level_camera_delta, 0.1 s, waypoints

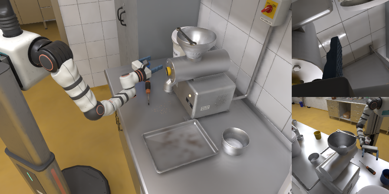R 65 697 1052, 81 -1 59, -59 -3 81, 96. Camera 1787, -1 66 75, 100 1 0

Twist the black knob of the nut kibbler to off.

R502511497512508507500
